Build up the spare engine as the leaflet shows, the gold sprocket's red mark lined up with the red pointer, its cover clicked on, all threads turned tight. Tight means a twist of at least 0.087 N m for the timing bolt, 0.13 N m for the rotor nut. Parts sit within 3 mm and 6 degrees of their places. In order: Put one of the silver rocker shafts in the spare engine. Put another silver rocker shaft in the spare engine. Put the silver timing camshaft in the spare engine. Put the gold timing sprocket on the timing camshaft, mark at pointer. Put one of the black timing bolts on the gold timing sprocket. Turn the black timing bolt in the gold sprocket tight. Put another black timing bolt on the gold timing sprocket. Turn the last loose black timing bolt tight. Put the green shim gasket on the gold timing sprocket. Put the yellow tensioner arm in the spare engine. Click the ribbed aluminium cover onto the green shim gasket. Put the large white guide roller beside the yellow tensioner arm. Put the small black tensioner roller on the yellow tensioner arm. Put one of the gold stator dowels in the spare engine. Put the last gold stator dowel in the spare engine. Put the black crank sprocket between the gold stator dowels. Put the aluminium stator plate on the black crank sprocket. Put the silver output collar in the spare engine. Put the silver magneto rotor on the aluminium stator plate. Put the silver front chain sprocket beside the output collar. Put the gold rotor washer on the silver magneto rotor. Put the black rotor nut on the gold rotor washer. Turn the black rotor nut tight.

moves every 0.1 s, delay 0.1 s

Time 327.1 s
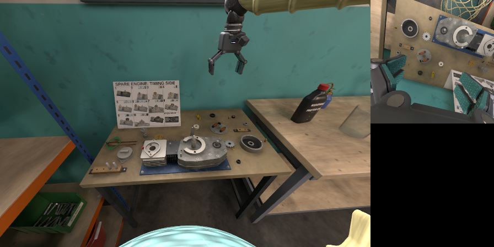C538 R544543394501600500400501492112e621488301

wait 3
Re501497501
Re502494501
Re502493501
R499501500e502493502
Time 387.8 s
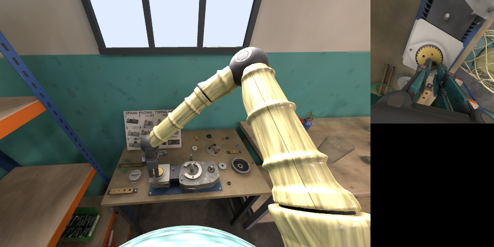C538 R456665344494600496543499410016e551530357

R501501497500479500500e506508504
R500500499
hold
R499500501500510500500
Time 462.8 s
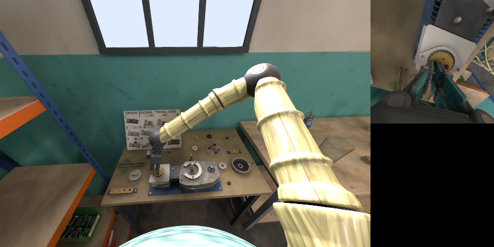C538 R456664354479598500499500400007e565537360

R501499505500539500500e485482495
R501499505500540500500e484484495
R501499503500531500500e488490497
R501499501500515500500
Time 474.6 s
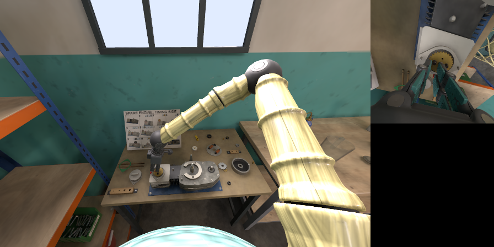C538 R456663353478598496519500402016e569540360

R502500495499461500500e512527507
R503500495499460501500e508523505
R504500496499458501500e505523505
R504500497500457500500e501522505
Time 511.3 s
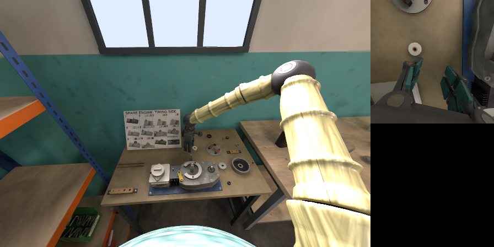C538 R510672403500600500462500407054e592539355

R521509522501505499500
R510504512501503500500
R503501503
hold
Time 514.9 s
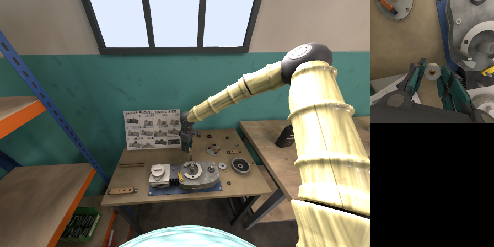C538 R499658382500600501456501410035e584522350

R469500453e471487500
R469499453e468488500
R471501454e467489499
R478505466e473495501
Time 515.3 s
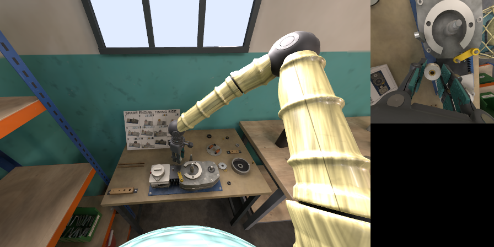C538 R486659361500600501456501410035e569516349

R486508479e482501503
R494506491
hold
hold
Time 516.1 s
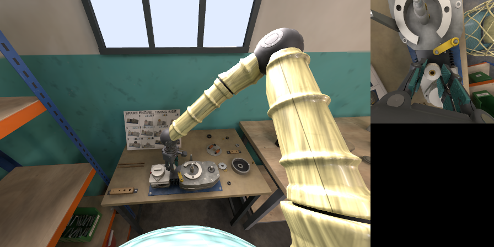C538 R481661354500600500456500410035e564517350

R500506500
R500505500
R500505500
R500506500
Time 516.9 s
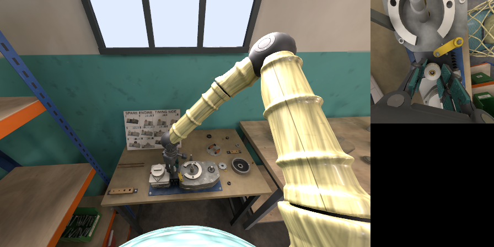C538 R481666353500600500456500410035e561519352

R499506500
R499505500
R499503500
hold
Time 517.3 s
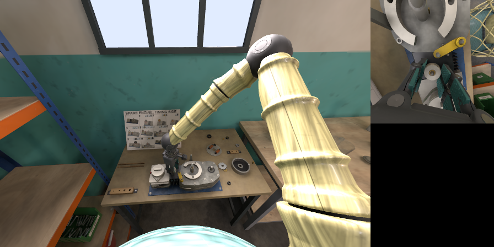C538 R481668354500600500456500410035e560520352

hold
R499501500500500500510
R499500500500500500508
Re503502501
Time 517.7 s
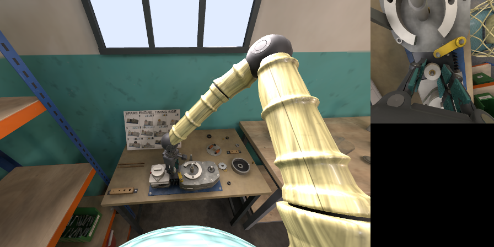C538 R481668354500600500456500410043e560520352

hold
hold
hold
R500500500
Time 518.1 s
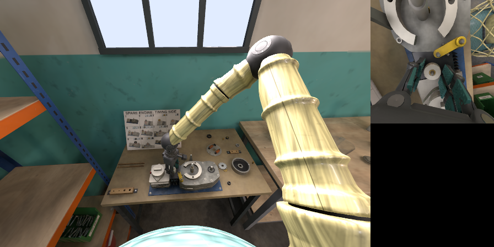C538 R481668354500600500456500410043e561520353

hold
hold
R500485500
R501470500500499500500
R507458505500497500500e528480486
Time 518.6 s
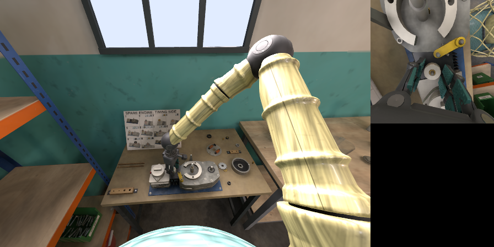C538 R482664353500600500456500410043e564516350

R515456511500496500500e539484485
R527466522500495500500e546492487
R538480530500493500500e549500489
R543491535500493500500e548509492
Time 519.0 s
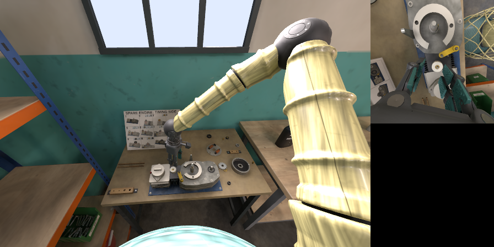C538 R490648361500600501463501407043e583512344

R544497536500493499500e545513494
R544500536500493499500
R544500536500493499500
R544500536500494500500e536514492
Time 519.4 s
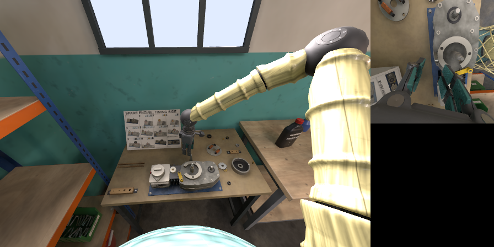C538 R509647376500600500473500404043e601518341

R544500535500494500500e535516492
R544500535500493499500e531515492
R544500535501493499500e527514492
R543500535501493499500e525514492
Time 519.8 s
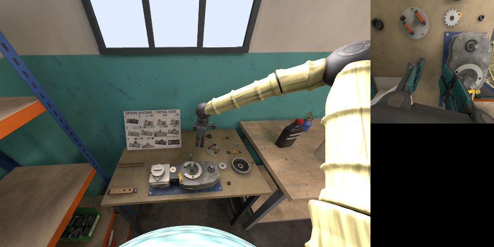C538 R528647392500600499483499401043e616525338

R543499535501493499500e522514493
R543499536501493499500e520514494
R543500536500494500500e518514495
R543500535500494500500e515515497
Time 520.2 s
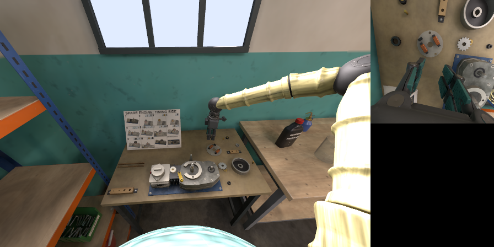C538 R547646407500600500494500400043e625531335

R543500535501493499500e513514497
R543499535501493499500e510514499
R544500536501493499500e508514500
R543503535501493499500e506517503
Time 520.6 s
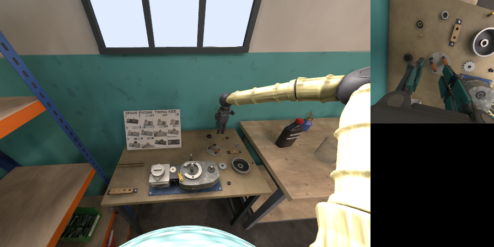C538 R566646423500600500504500400043e630538334

R542509534501494500500
R537521531501494500500
R531533526501493499500
R522544519500493499500
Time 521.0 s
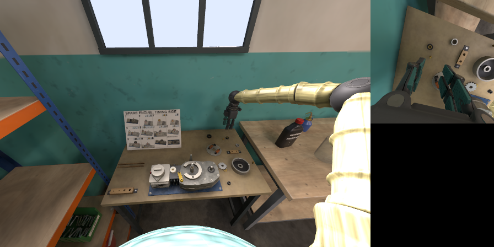C538 R584653437499600500514500401043e630548338

R514549512501493499500e495532513
R506545506501495499500
R501534501501496500500
R498517500
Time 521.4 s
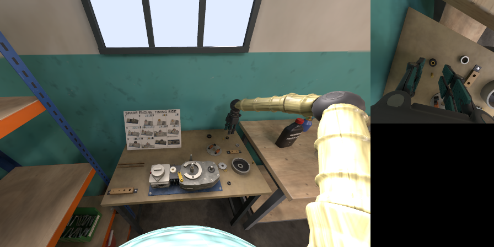C538 R590672442500600499523499403043e627559343

R498505499
hold
hold
hold
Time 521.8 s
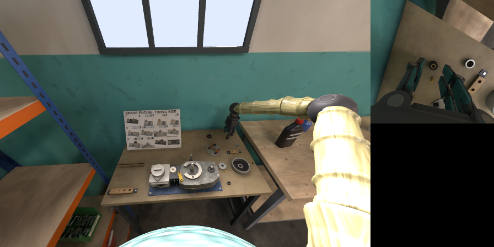C538 R589675442500600500524500403043e628560343

hold
hold
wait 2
R499511498
R499521497
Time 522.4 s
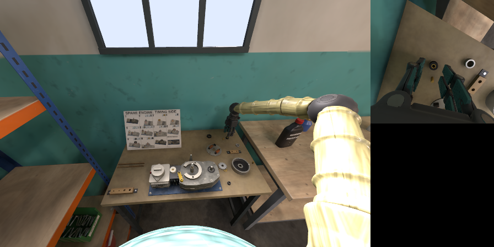C538 R589677442500600500524500403043e627560343

R500524497
R500518499e499512503
R500509499
R500502499
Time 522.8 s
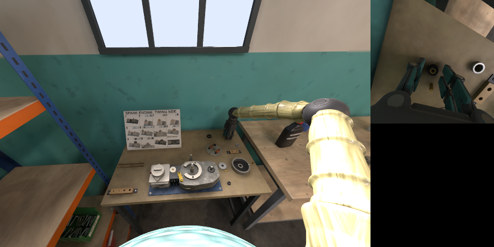C538 R589685441500600500524500403043e627565344

hold
R499499500500500500460
R500500500500500500460
R500500500500500500460
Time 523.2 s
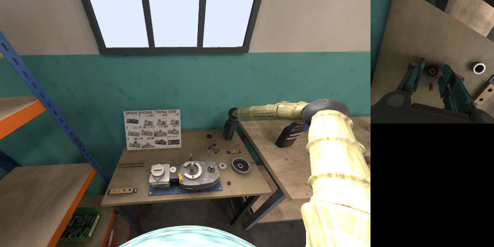C538 R589685441500600500524500403023e627565344

hold
hold
hold
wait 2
R499486499
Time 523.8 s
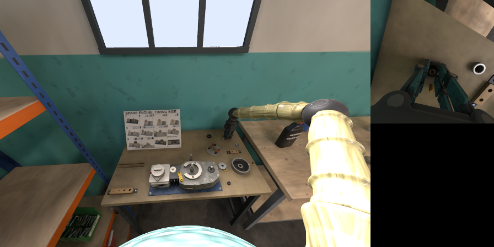C538 R590685441500600500524500403022e627565345

R499470499
R497456498500502500500e507476490
R494450494500505500500e508474489
R488449489500506499500e507469487
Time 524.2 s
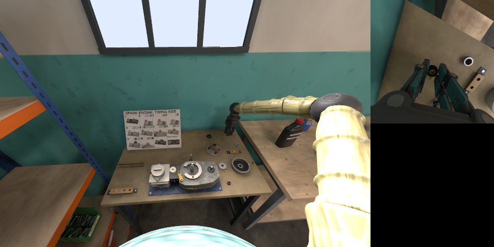C538 R588668440500600501521501402022e630555341

R481452483499507500500e505468487
R473460476499507500500e504472488
R468466471499507500500
R464474467499507500500
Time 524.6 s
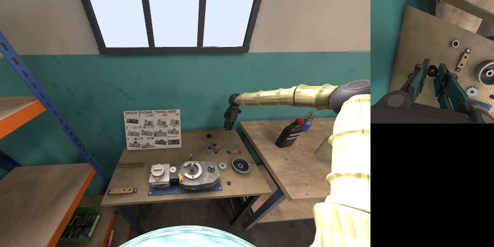C538 R578650430500600501510501401022e632542335

R461481466499507500500
R459488464499507500500e496482495
R459492463499507500500e496485496
R459495462499507501500
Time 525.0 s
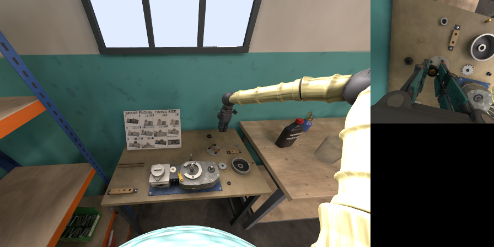C538 R562644415501600501500501400022e631533332

R459497462499507501500
R458499462499507500500e487486503
R458500463499506500500
R459501463499506501500
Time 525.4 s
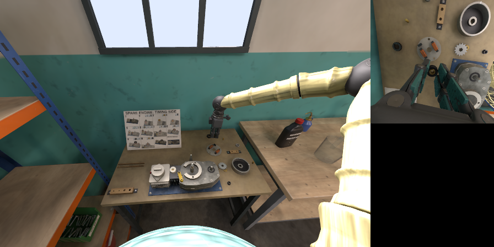C538 R544644399501600501490501401022e625526333

R459500462499507501500e480486505
R459500463500507500500e478486506
R459500463500507500500e475486508
R458501463499507501500e471486509
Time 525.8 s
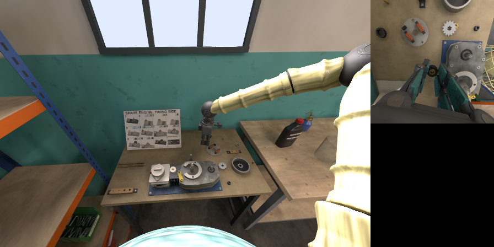C538 R527644383501600501479501402022e615519335

R459502462499507501500e470485508
R459503463500507500500e467488509
R459504463500507500500e464489510
R460508463499506501500e461491511
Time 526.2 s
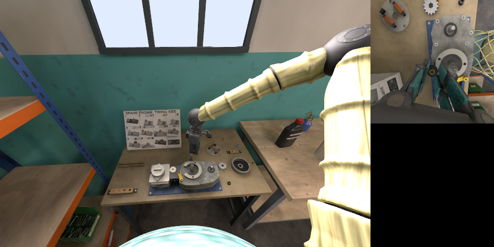C538 R509645366501600501468501405022e599513339

R460511464499506501500e458493512
R462518465499507500500e454498514
R467524470500507500500e453502515
R477527480500505501500e464507514
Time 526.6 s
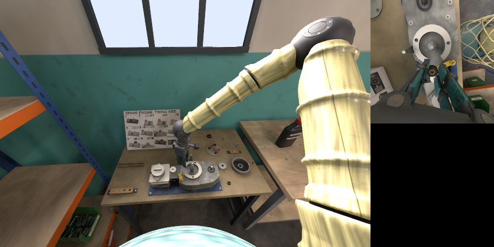C538 R493653352501600500459501409022e579512345

R489526490500503501500e477511511
R497517497500502501500e490508506
hold
hold
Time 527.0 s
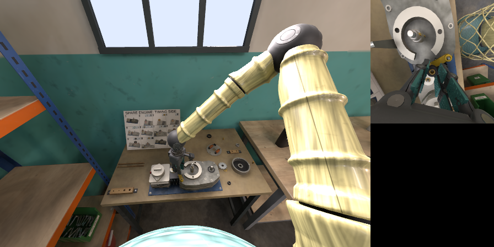C538 R490660349500600500456500410022e573514348

hold
hold
R500502500
R500504500
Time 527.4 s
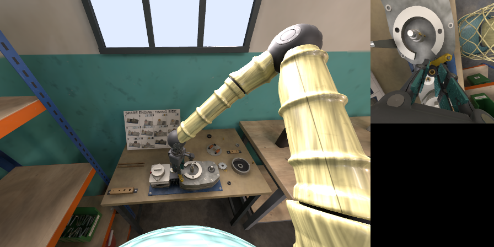C538 R490660349500600500456500410022e573514348

R500505500
R500505500
R500500500
hold
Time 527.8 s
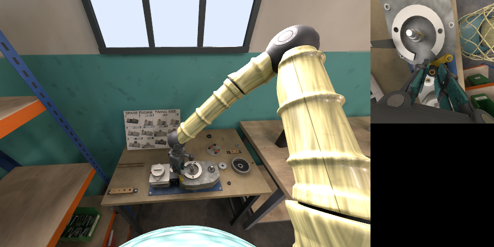C538 R490661349500600500456500410022e572515348

hold
hold
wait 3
R501500500
R501501500
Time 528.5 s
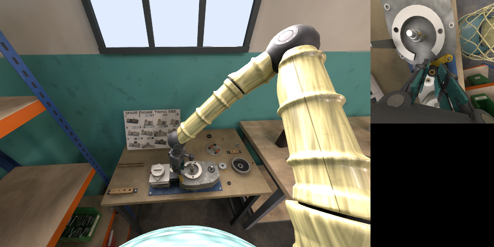C538 R490661349500600500456500410022e572515348

R501502500499500500500
R500504500
R500505500
R500506500
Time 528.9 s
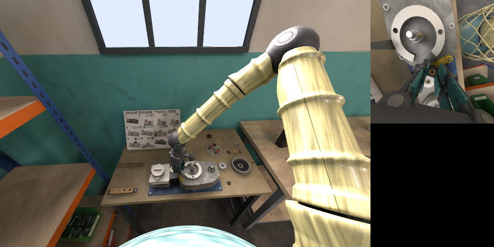C538 R491662349500600499456499410022e572516349

R500506500
R500506500
R500505500
R500505500
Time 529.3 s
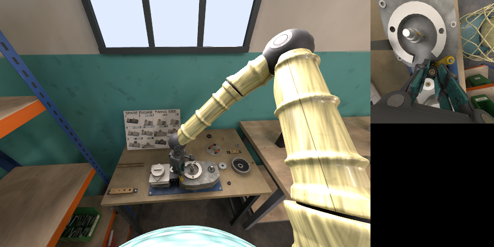C538 R491665349500600499456499410022e571517350

hold
hold
R499501499500500500510
R499500500500500500506
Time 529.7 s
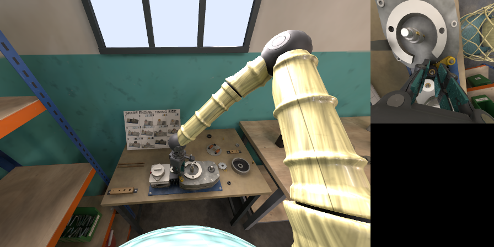C538 R491666349500600499456499410022e570517350

hold
hold
hold
hold
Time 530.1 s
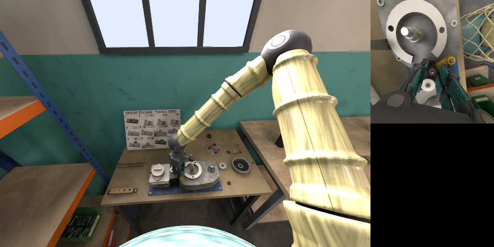C538 R491666349500600499456499410028e570517350

R500500499
hold
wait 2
R500486500e508493495
R501471501500500500497e517485489
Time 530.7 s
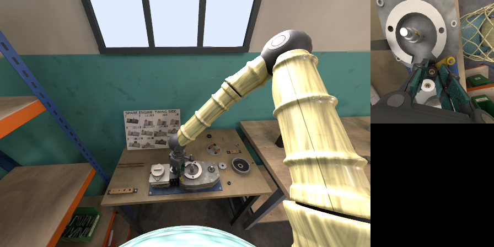C538 R491665349500600499456499410028e571516349

R507460507e527481484
R514459515e535484482
R525472527500500500500e541494485
R534489535e541506491
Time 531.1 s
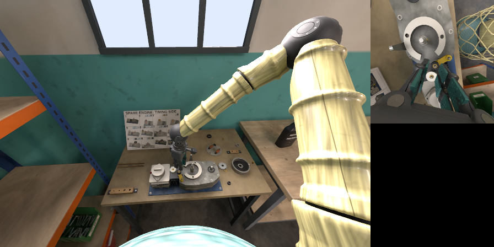C538 R495649354500600500456500410025e586510343

R538498540e539511494
R538500541e536512494
R538500540e533513494
R538500539e530513494
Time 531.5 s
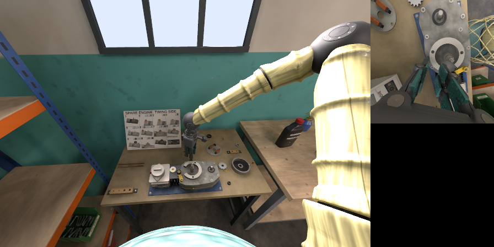C538 R511647371499600499456499410025e602516339

R539500540e527512494
R538500540e524513495
R538500540e522513496
R538500539e520513496
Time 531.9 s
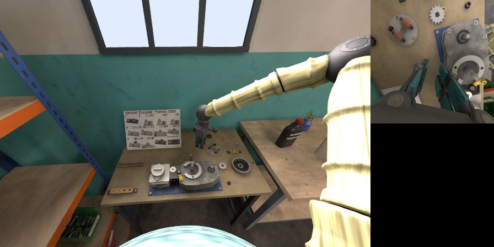C538 R528647388499600499456499410025e614522337

R538500539e517513497
R537500539e515514498
R537500540e513514499
R537500540e510514500
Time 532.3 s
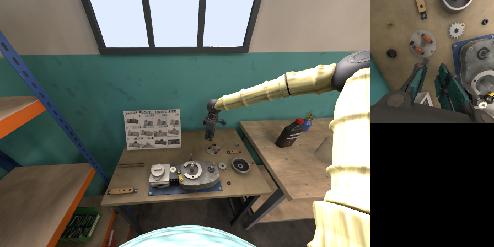C538 R544648405499600499456499410025e621528336

R538500540e509514501
R538500539e507515503
R537499539e504514504
R537502539e502517506
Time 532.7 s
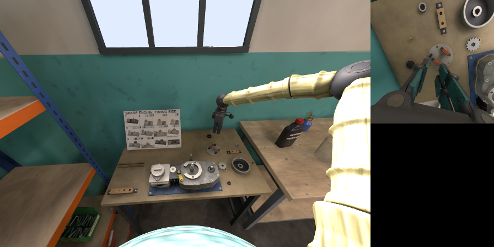C538 R561648423499600499456499410025e624535337

R532513535e499520509
R527527528e496523512
R517541518e494525513
R508549510e494528513
